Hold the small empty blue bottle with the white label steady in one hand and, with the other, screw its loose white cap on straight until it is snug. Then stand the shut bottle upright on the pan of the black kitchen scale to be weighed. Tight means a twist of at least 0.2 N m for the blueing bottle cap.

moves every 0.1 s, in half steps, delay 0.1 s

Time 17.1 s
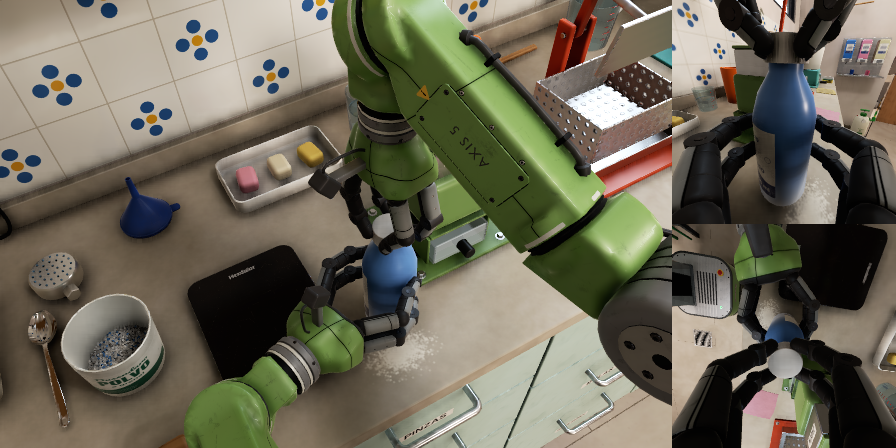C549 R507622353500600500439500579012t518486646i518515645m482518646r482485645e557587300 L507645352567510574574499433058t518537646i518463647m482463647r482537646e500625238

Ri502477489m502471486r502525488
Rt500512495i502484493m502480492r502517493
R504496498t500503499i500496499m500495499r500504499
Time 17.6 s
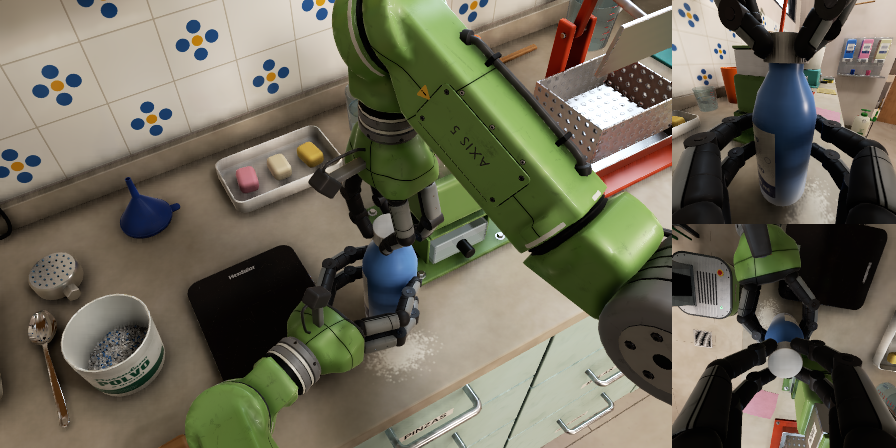C549 R507621353500600500439500579014t518485646i518515646m482519646r482484646e557587300 L507645352566510574574499433058t518537646i518463647m482463647r482537646e500625238

R502492496t500499500i500502500m500501500r500498500
R504482496t500498500i500502500m500501500r500498500
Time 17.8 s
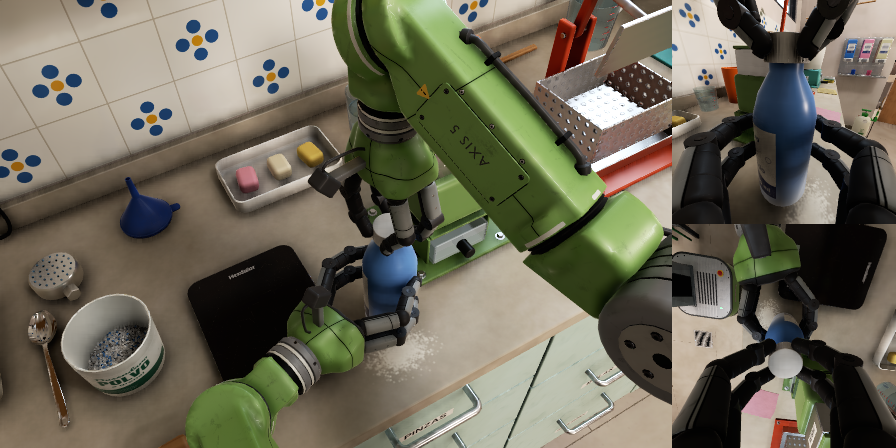C549 R507621353500600500440500580016t518484646i518516646m482521646r482482646e557587300 L506645352566510574575499434058t518537646i518463647m482463647r482537646e500625238

R510468498t500492500i500508500m500506500r500493500
R524452502t500487500i500514500m500512500r500487500 L502500498500498500500
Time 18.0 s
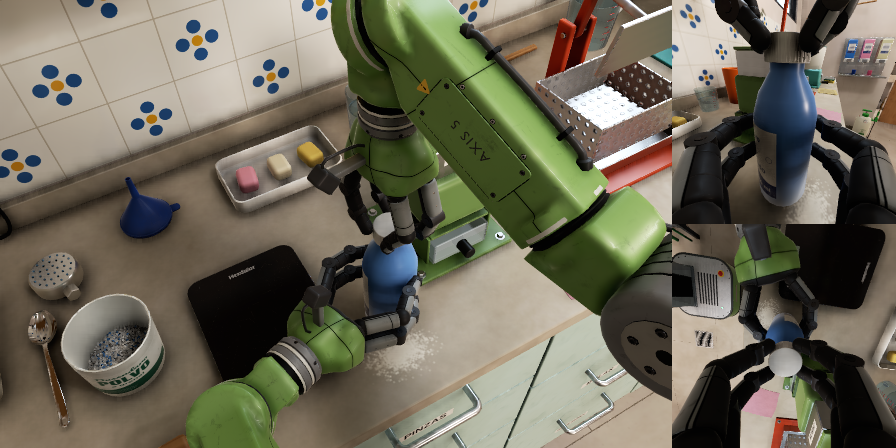C549 R507619353500600500440500580019t518483646i518518646m482522647r482480646e557586300 L507645352566510574575499434058t518538646i518463647m482464646r482537646e501625237

R542452506500498500500 L498496498
R562468512500492500500i500508500m500505500r500494500e538460498 L484492500500496500500e496500504
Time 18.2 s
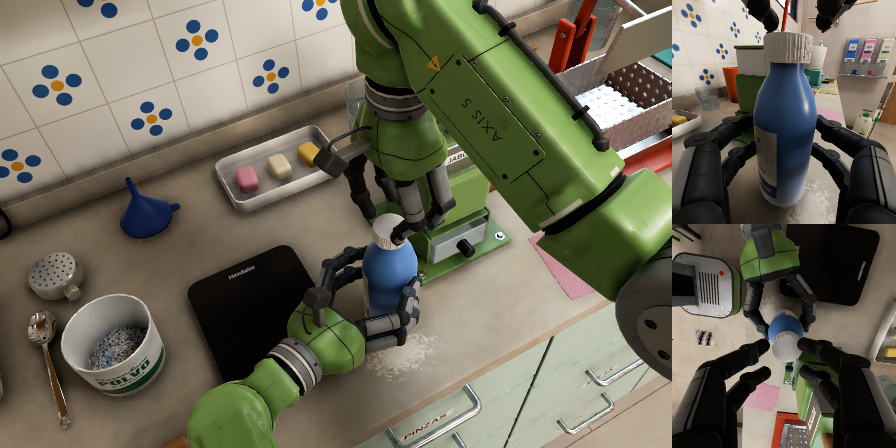C549 R510614353500600501440499580035t518474647i518526646m482528647r482474646e558581300 L506645352565510575575499434058t518538646i518463647m482464646r482537646e501626237

R574486513500484500500i500502500m500499500e546476496 L464488502500494502500e482492510
R578498513500476500500m500498500 L436482506500494502500
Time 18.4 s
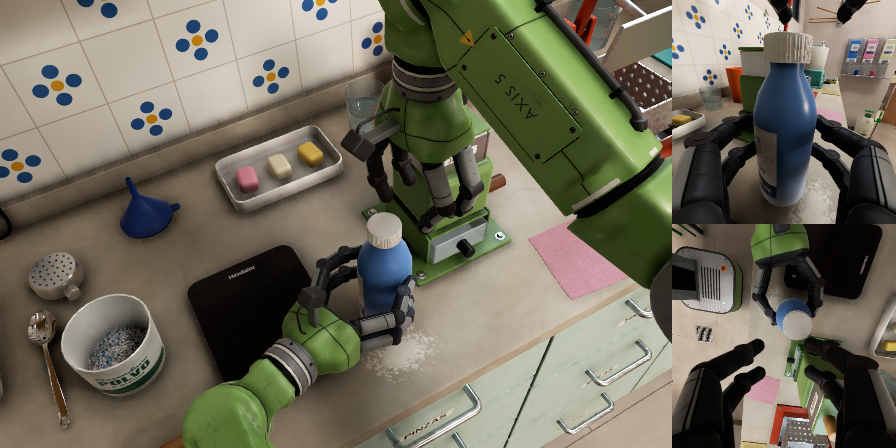C549 R517612355499600501437499577044t518471646i518530646m482532647r482469646e562577299 L504644352564510576576499435058t518538646i518463647m482464646r482537646e500626237

R572504513500470498500 L412480509500492500500
R560504512500468498500 L400482509500490500500
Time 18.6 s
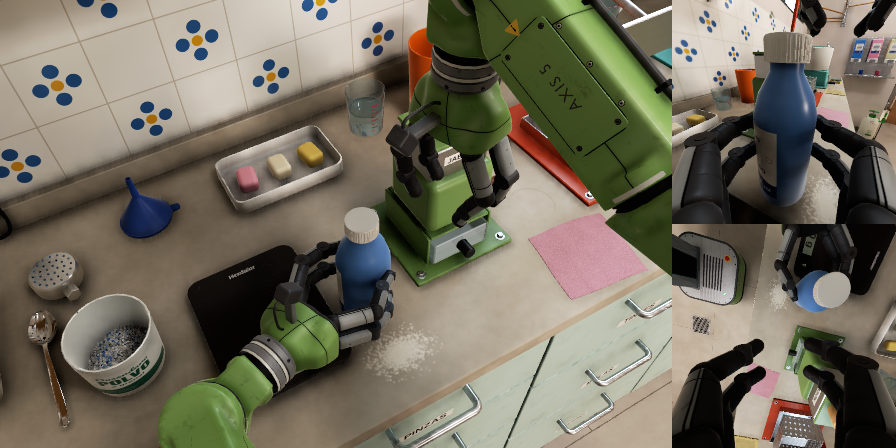C549 R525612357499600501429499571044t518470646i518530646m482530647r482470646e568576298 L496642353563511577578500437058t518538646i518463647m482464646r482537646e498624239

R544500508498470498500 L394488509500490500500
R530500504498478498500 L396498509500490500500
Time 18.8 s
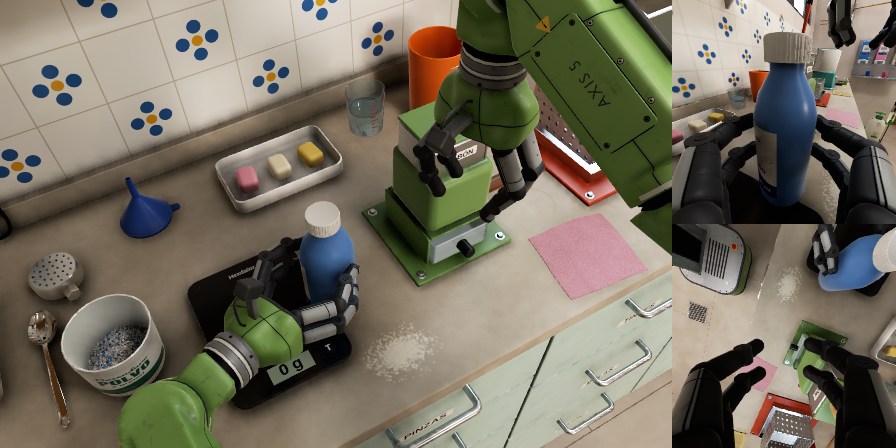C549 R531612358499600501421499562044t518470646i518530646m482530647r482470646e572576297 L485641355560510580580500440058t518538646i518463647m482464646r482537646e492621241

R518500502500486500500 L404506507500490500500
R510498500 L422514505498490502500
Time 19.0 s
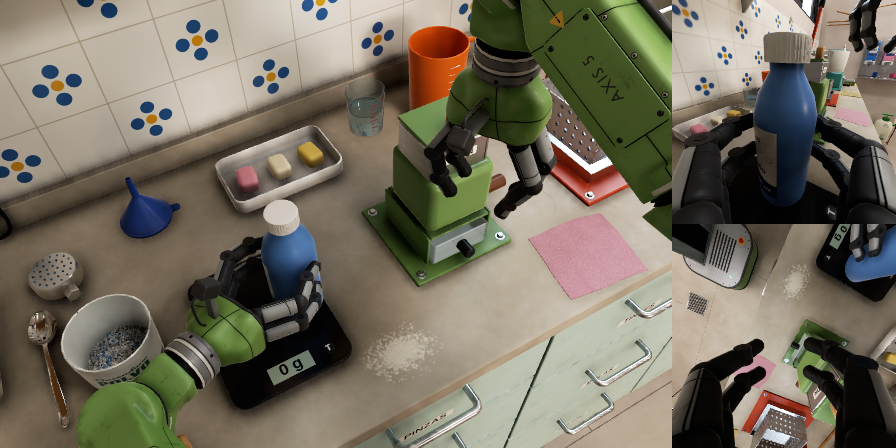C549 R534613359500600500417500556044t518470646i518530646m482530647r482470646e574576297 L473641356557510582582499443058t518538646i518463647m482464646r482537646e486617245

L444514504498490502500
L464512502500492502500
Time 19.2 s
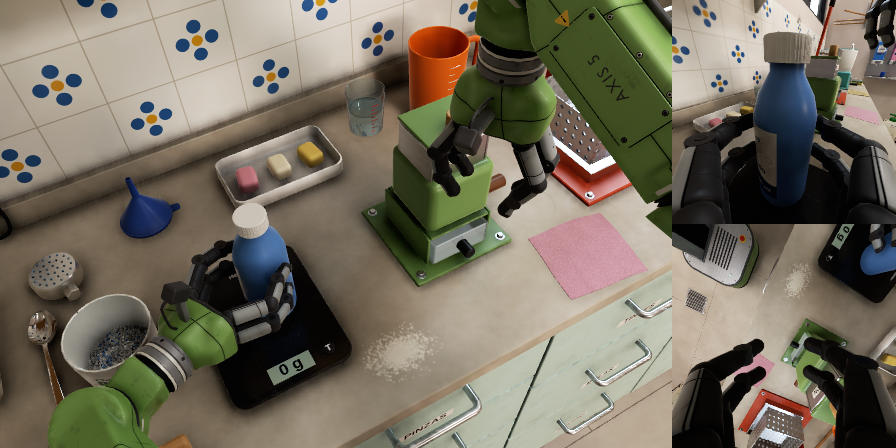C549 R534612359499600500416499555044t518470646i518530646m482530647r482470646e574576297 L465643356554510583584499445058t518538646i518463647m482464646r482537646e480612248

L482508500500494500500
hold
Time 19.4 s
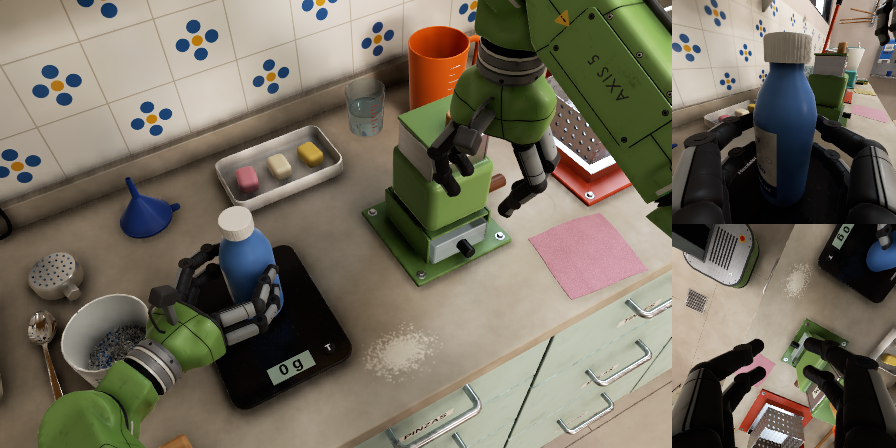C549 R534612359499600500416499555044t518470646i518530646m482530647r482470646e574576297 L462645357552510585585500448058t518538646i518463647m482464646r482537646e477610249

hold
hold
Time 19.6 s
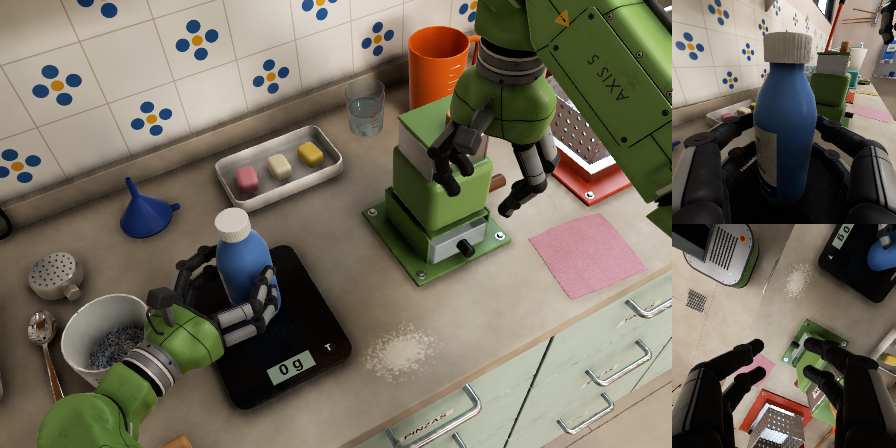C549 R534612359500600500416500555044t518470646i518530646m482530647r482470646e574576297 L461645357552510585586499448058t518538646i518463647m482464646r482537646e476609250

hold
L502498496
L504498496
L504496498
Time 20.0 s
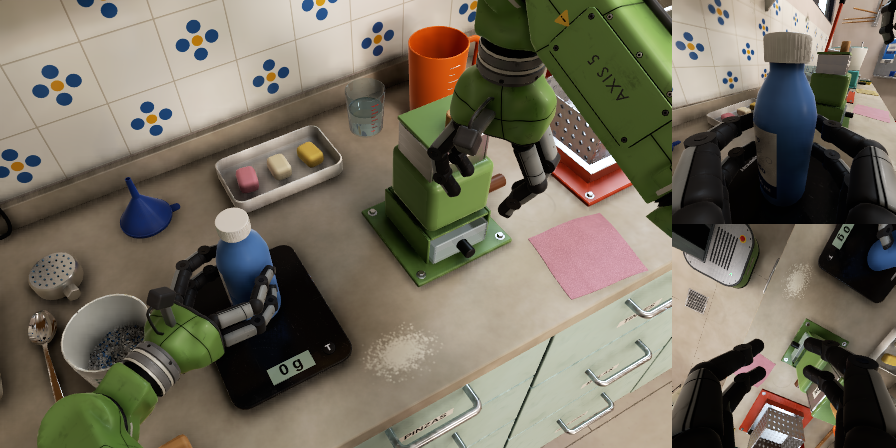C549 R534612359500600500416500555044t518470646i518530646m482530647r482470646e574576297 L461645357551510585586499448058t518538646i518463647m482464646r482537646e476609249

hold
hold
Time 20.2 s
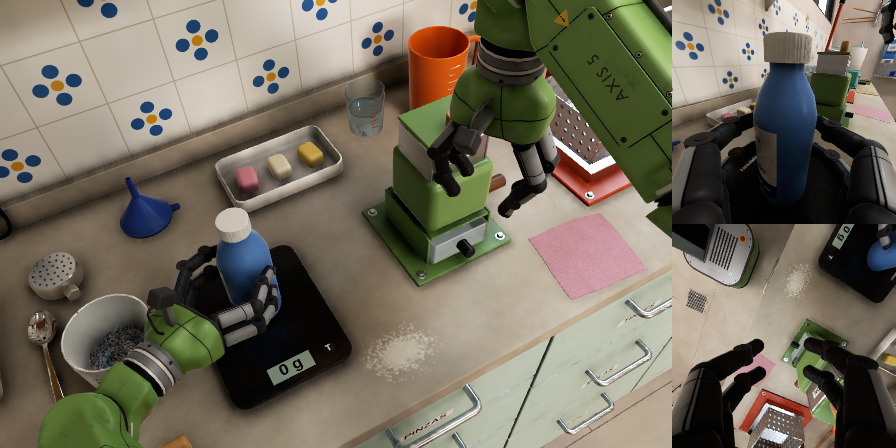C549 R534612359500600500416500555044t518470646i518530646m482530647r482470646e574576297 L461645357551510585586499448058t518538646i518463647m482464646r482537646e477609249

hold
L504498496
L504502496
L504506496
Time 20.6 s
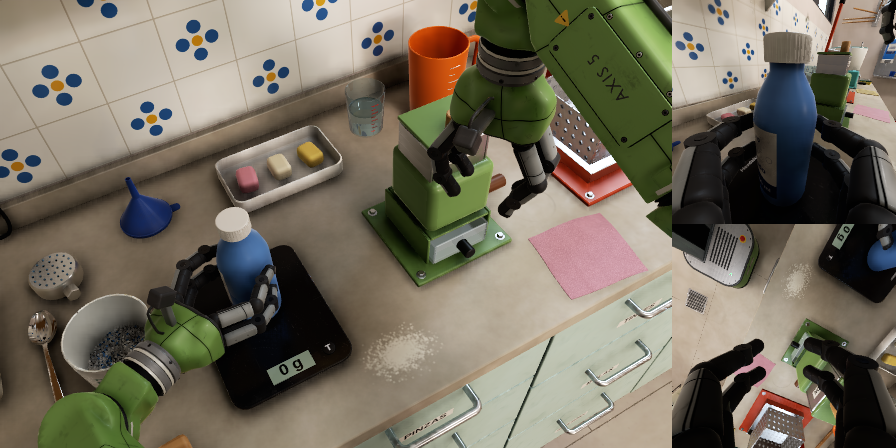C549 R534612359500600500416500555044t518470646i518530646m482530647r482470646e574576297 L461645357551510585586499448058t518538646i518463647m482464646r482537646e477609249

L504506496
L502506498e492492510
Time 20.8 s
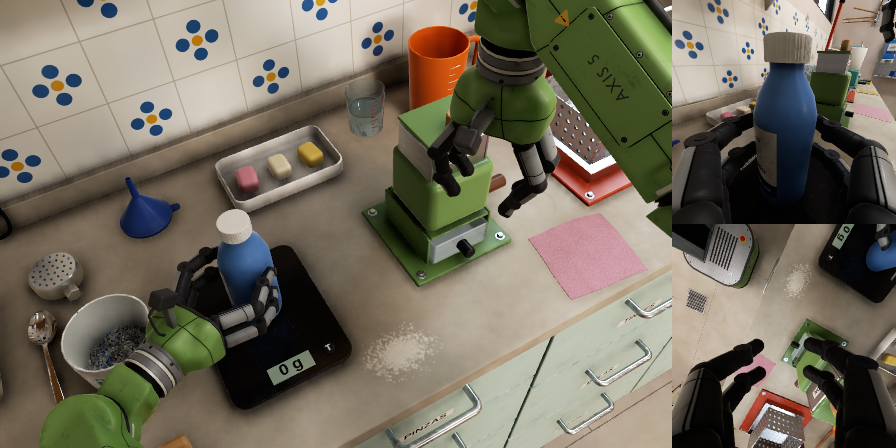C549 R534612359500600500416500555044t518470646i518530646m482530647r482470646e574576297 L461646357551510585586499448058t518538646i518463647m482464646r482537646e476609250

L504508498
L504508496
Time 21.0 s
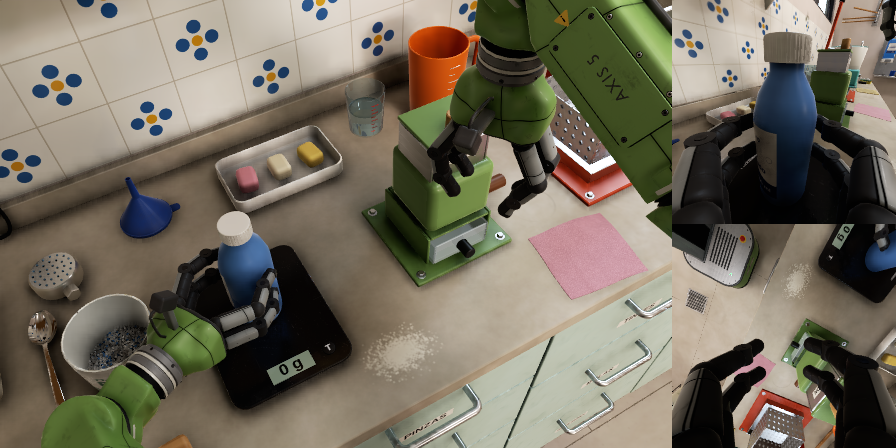C549 R534612359500600500416500555044t518470646i518530646m482530647r482470646e574576297 L461647357551510585586499448058t518538646i518463646m482464646r482537646e476608250

L504496496
hold
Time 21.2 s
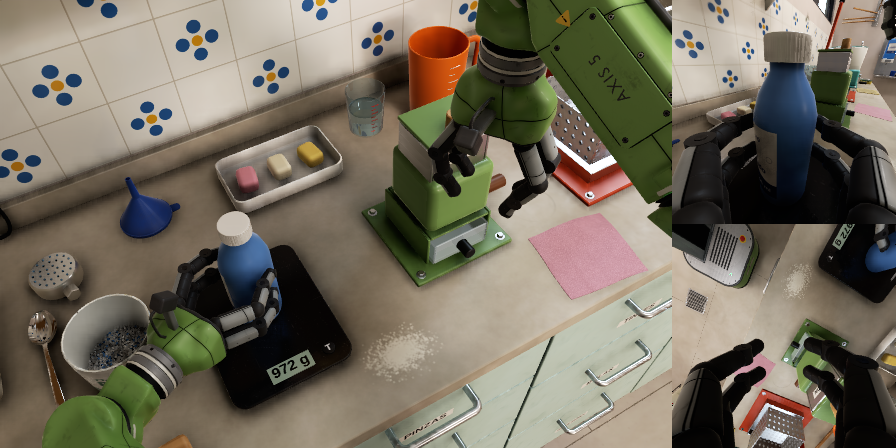C549 R534612359499600500416499555044t518470646i518530646m482530647r482470646e574576297 L461647357551510585586500448058t518538647i518463646m482464646r482537646e475608251

hold
hold
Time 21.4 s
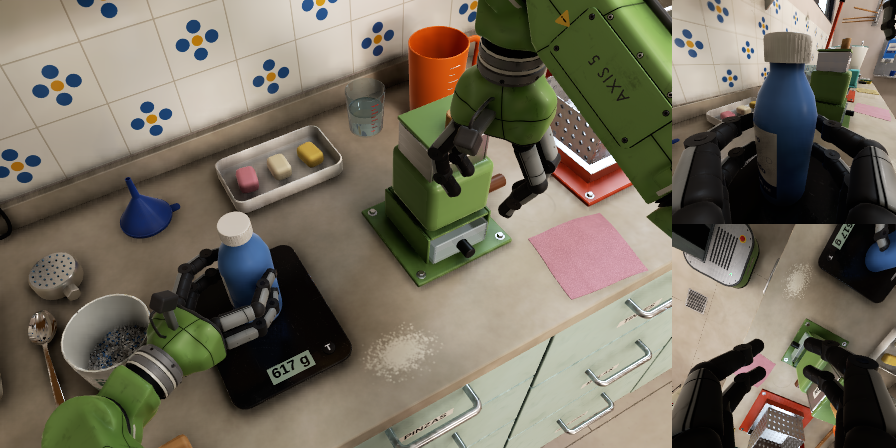C549 R534612359500600500416500555044t518470646i518530646m482530647r482470646e574576297 L461647357551510585586499448058t518538647i518464646m482464646r482537646e476609250

hold
hold
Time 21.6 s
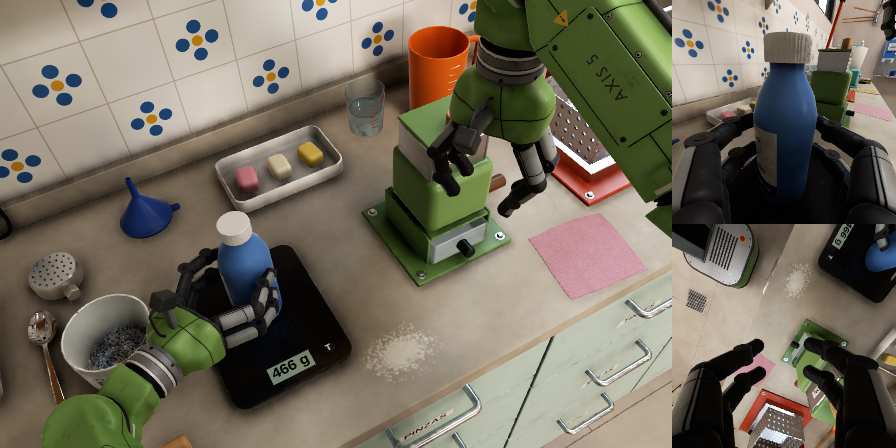C549 R534612359500600500416500555044t518470646i518530646m482530647r482470646e574576297 L461647357551510585586499448058t518538647i518464646m482464646r482537646e476609250

Lt500490499i500516497m500516497r500485498
Lt501500500i500501500m500501500r500499500
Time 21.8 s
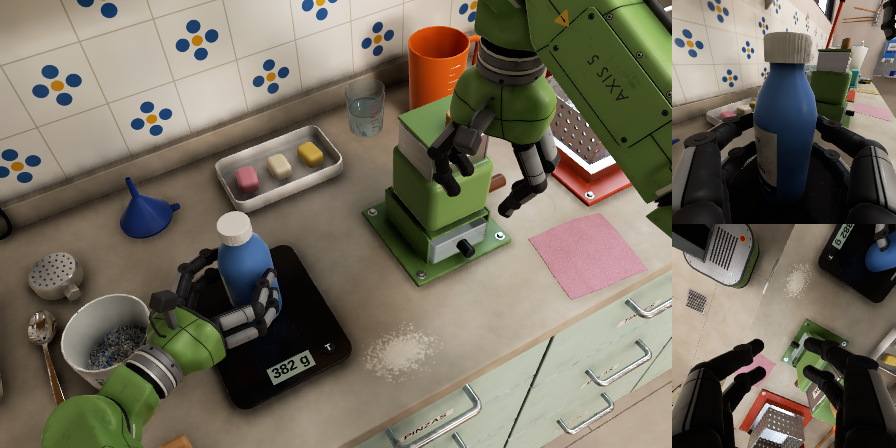C549 R534612359500600500416500555044t518470646i518530646m482530647r482470646e574576297 L461647357551510585586499448058t518538647i518464646m482464646r482537646e476609250

Lt500501500i500499500m500499500r500501500
Lt500501500i500499500m500499500r500501500
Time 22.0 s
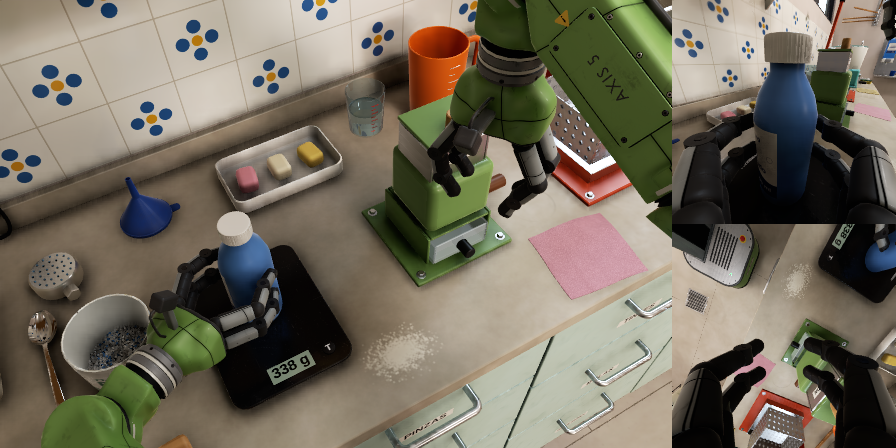C549 R534612359500600500416500555044t518470646i518530646m482530647r482470646e574576297 L461647357551510585586499448060t518539647i518463647m482463646r482539646e476609250

Lt500501500i500499500m500499500r500501500
Lt500502500i500498500m500498500r500501500
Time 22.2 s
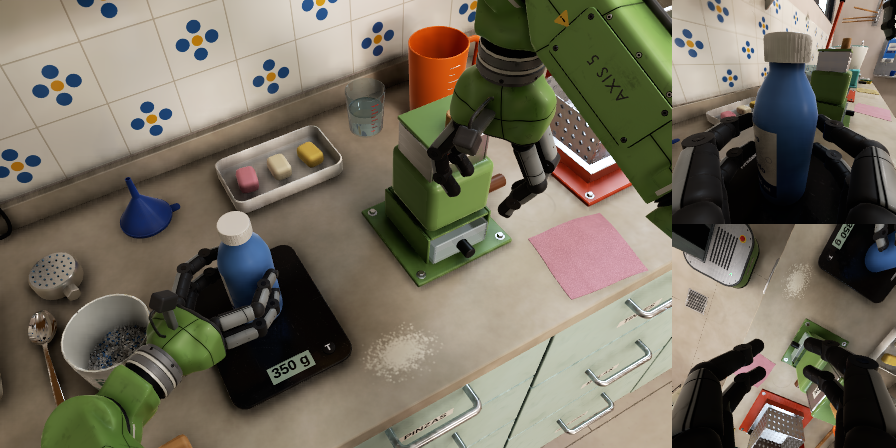C549 R534612359500600500416500555044t518470646i518530646m482530647r482470646e574576297 L461647357551510585586499448064t519540647i518461647m482461647r482540646e476609250

Lt500508500i500491500m500491500r500508500
Lt500510500i500489500m500489500r500510500
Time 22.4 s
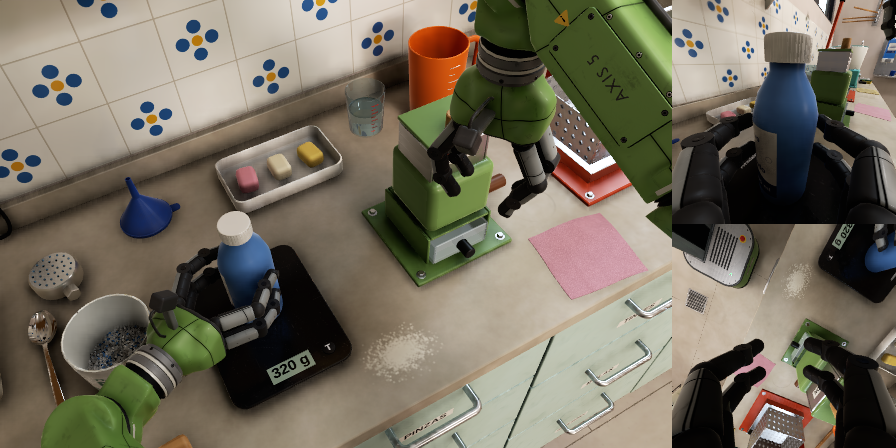C549 R534612359500600500416500555044t518470646i518530646m482530647r482470646e574576297 L461647357551510585586499448065t519541647i518460647m482460647r482541646e476609250

L504496496t500506500i500492500m500492500r500507500
hold
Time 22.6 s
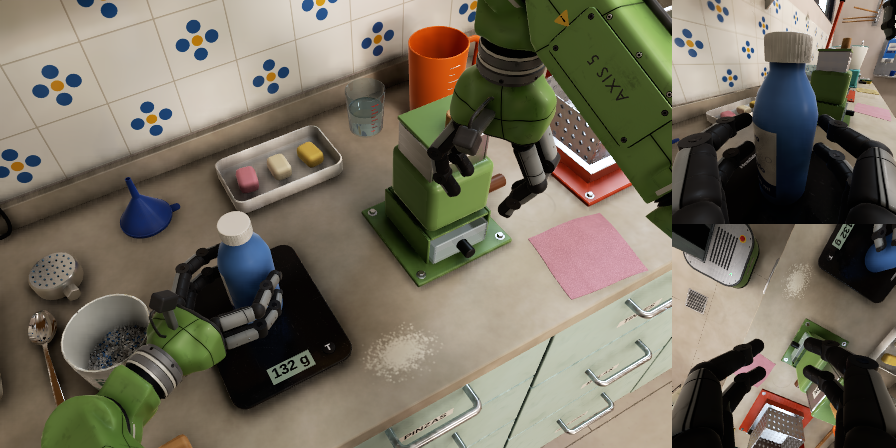C549 R534612359500600500416500555044t518470646i518530646m482530647r482470646e574576297 L461647357551510585586499448077t519547647i518454647m482454647r482546647e476609250

hold
hold
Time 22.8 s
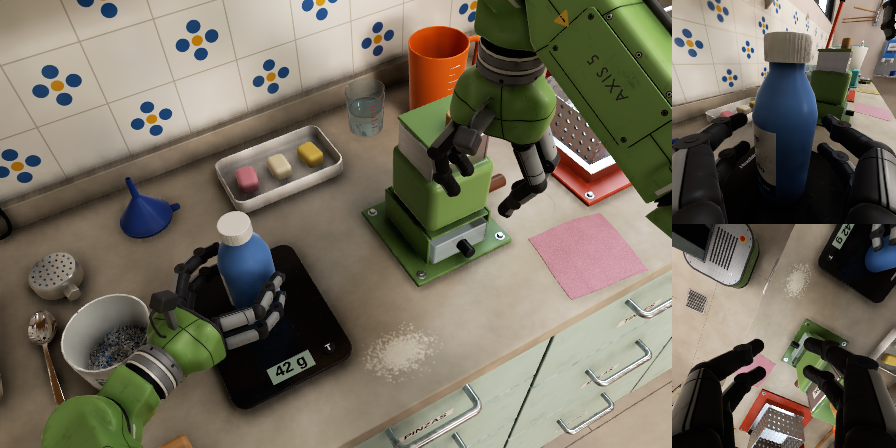C549 R534612359500600500416500555044t518470646i518530646m482530647r482470646e574576297 L461647357551511585586499448083t519549647i518451647m482451647r482549646e476609250

L500496490
L492496476
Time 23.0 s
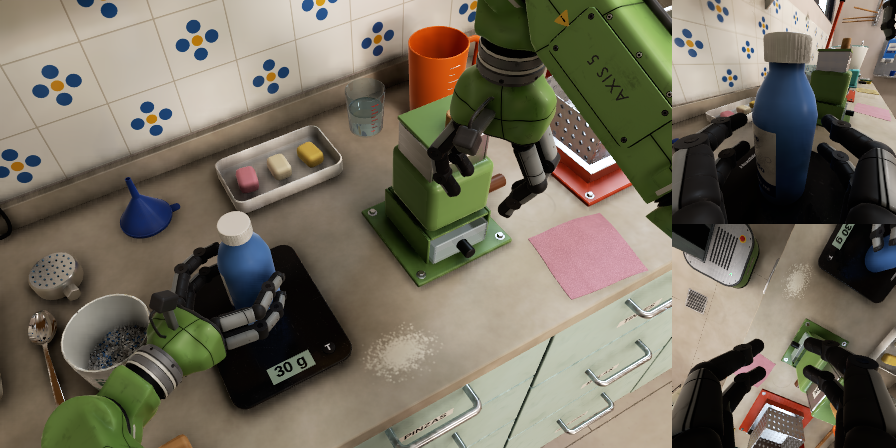C549 R534612359500600500416500555044t518470646i518530646m482530647r482470646e574576297 L461647357551510585586499448082t519549647i518451647m482451647r482549646e476609250

L478488456
L466476434
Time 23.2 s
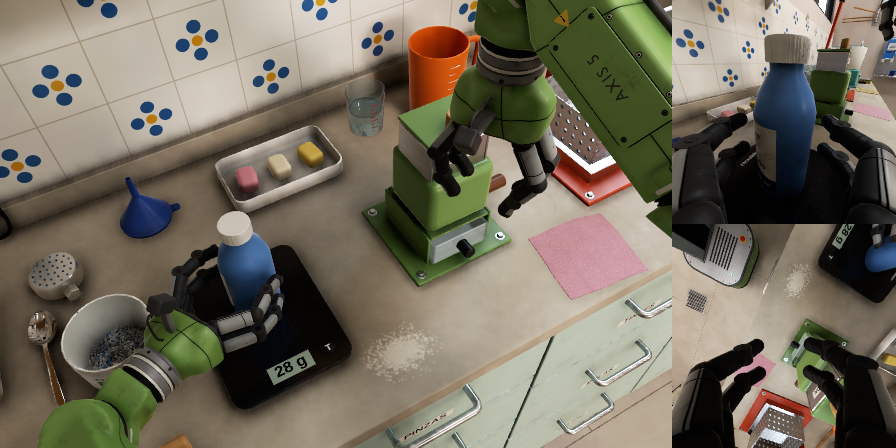C549 R534612359500600500416500555044t518470646i518530646m482530647r482470646e574576297 L460647355551511585586499448082t519549647i518451647m482451647r482549646e476610248

L459462424
L461450424
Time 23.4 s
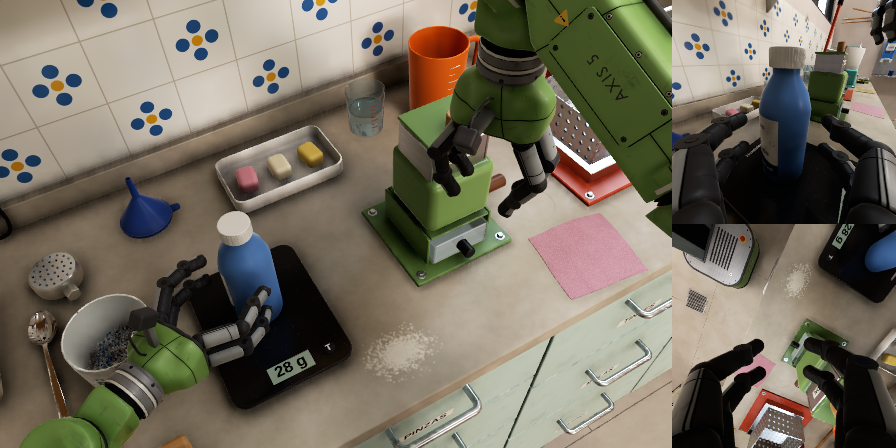C549 R534612359500600500416500555044t518470646i518530646m482530647r482470646e574576297 L456645349551511585586499449082t519549647i518451647m482451647r482549646e477614243

L468448440
L480460462
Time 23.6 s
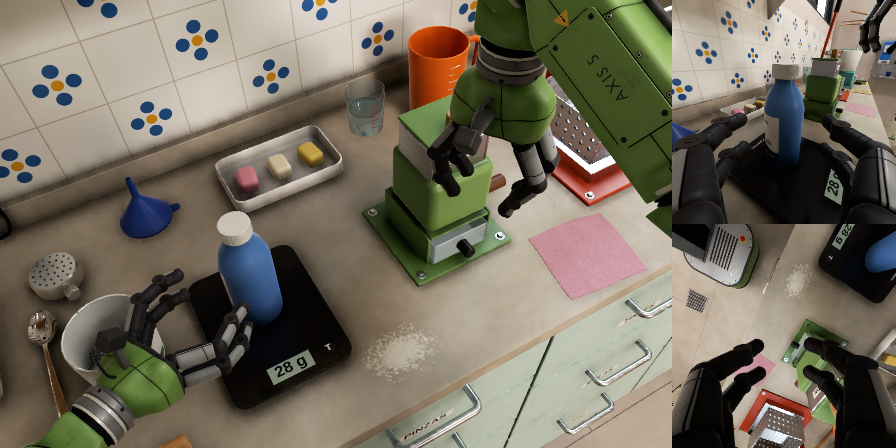C549 R534612359500600500416500555044t518470646i518530646m482530647r482470646e574576297 L452640341551511585586499449082t519549647i518451647m482451647r482549646e477616237

L492476480
L500490492
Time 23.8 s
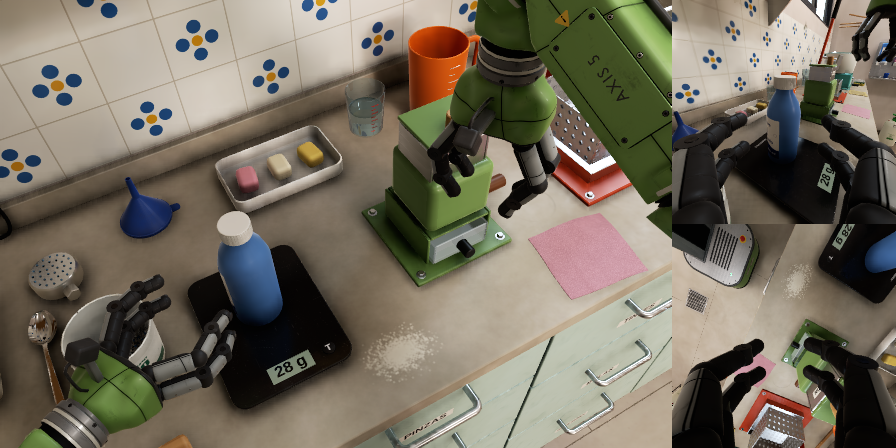C549 R534612359500600500416500555044t518470646i518530646m482530647r482470646e574576297 L449635336551511585586499449082t519549647i518451647m482451647r482549646e477616235

hold
hold
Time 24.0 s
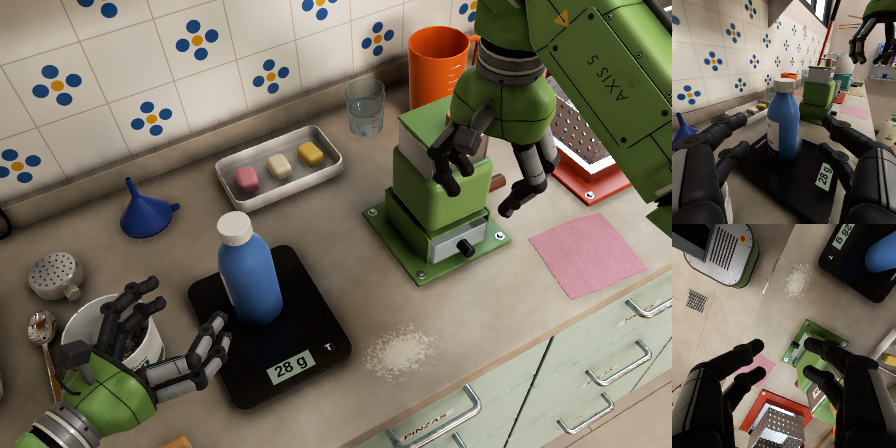C549 R534612359500600500416500555044t518470646i518530646m482530647r482470646e574576297 L448634335551511585586499449082t519549647i518451647m482451647r482549646e477616234

hold
hold
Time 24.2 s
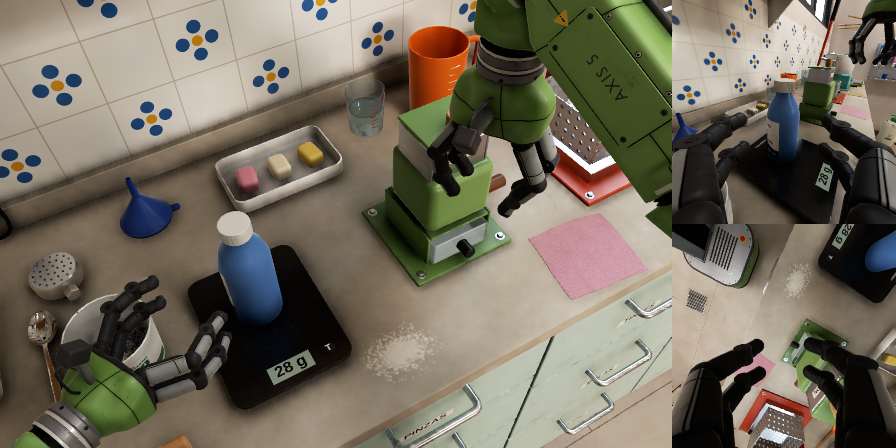C549 R534612359500600500416500555044t518470646i518530646m482530647r482470646e574576297 L448634335551511585586499448082t519549647i518451647m482451647r482549646e477616234

hold
hold
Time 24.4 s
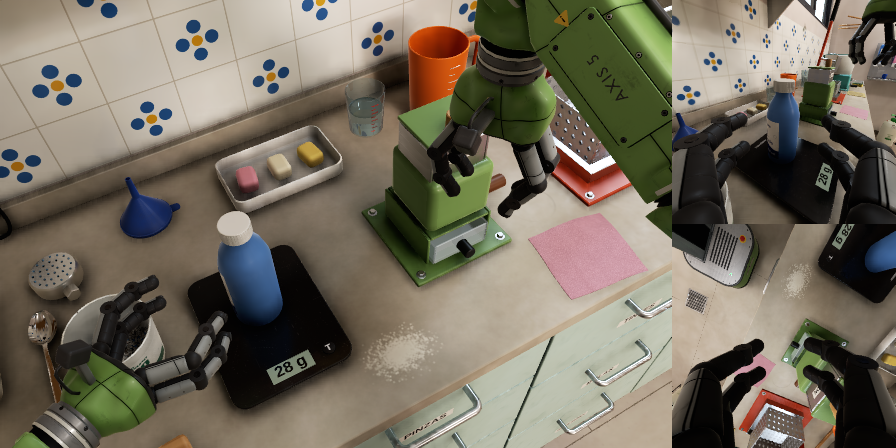C549 R534612359500600500416500555044t518470646i518530646m482530647r482470646e574576297 L448634335551510585586499448082t519549647i518451647m482451647r482549646e477616234

hold
hold
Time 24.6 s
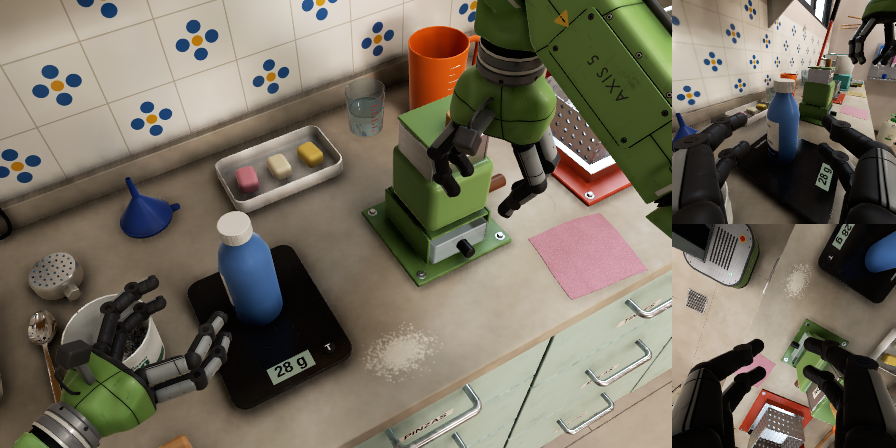C549 R534612359500600500416500555044t518470646i518530646m482530647r482470646e574576297 L448634335551510585586499448082t519549647i518451647m482451647r482549646e477616234

hold
hold
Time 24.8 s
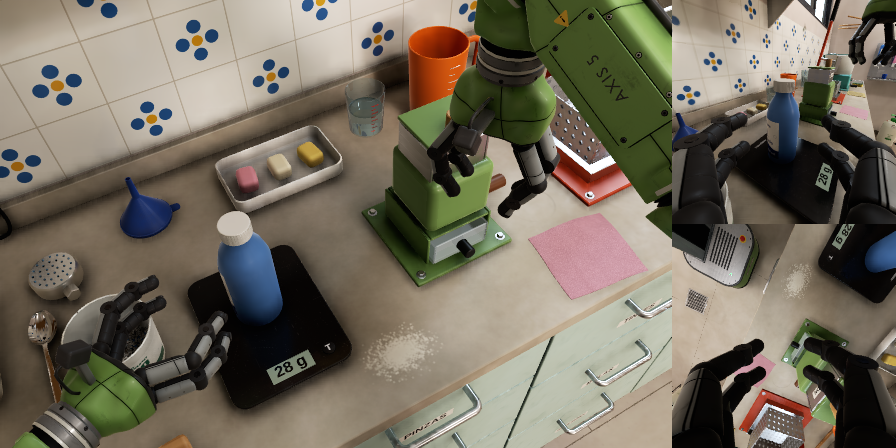C549 R534612359500600500416500555044t518470646i518530646m482530647r482470646e574576297 L448634335551510585586499448082t519549647i518451647m482451647r482549646e477616234

done
